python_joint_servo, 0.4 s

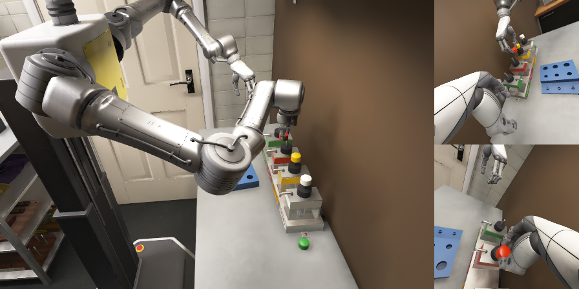R joints 60 28 -60 92 66 -59 -1, 663 49 1075, 0 0 -100, 36 93 0, 25, tips 15 30 134, 26 70 136, 6 71 135, -11 47 60. L joints 76 89 -105 124 69 -19 15, 551 345 1099, 0 0 -100, -70 71 0, 52, tips 13 -16 134, 25 -85 136, 7 -85 135, -11 -44 71. Torso joints 922. Base. Camera 431 -769 1615, -1 82 -57, 100 -3 -7
right.servo_j([1.039, 0.487, -1.040, 1.603, 1.147, -1.028, -0.017])
right.gripper.move(0.025)
right.move_thumb(0.015, 0.030, 0.134)
right.move_index(0.026, 0.070, 0.136)
right.move_middle(0.006, 0.071, 0.135)
right.move_ring(-0.011, 0.047, 0.060)
left.servo_j([1.327, 1.552, -1.840, 2.159, 1.211, -0.325, 0.269])
left.gripper.move(0.052)
left.move_thumb(0.013, -0.016, 0.134)
left.move_index(0.025, -0.085, 0.136)
left.move_middle(0.007, -0.085, 0.135)
left.move_ring(-0.011, -0.044, 0.071)
torso.move(0.922)
base.move(0.000, 0.000, 0.000)

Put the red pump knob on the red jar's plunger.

right.servo_j([1.081, 0.410, -1.050, 1.468, 1.171, -1.005, -0.083])
right.gripper.move(0.010)
right.move_thumb(0.015, 0.044, 0.130)
right.move_index(0.024, 0.062, 0.134)
right.move_middle(0.006, 0.065, 0.133)
right.move_ring(-0.011, 0.046, 0.060)
left.servo_j([1.326, 1.553, -1.838, 2.162, 1.205, -0.327, 0.275])
left.move_index(0.025, -0.085, 0.135)
left.move_middle(0.006, -0.085, 0.135)
left.move_ring(-0.011, -0.043, 0.070)
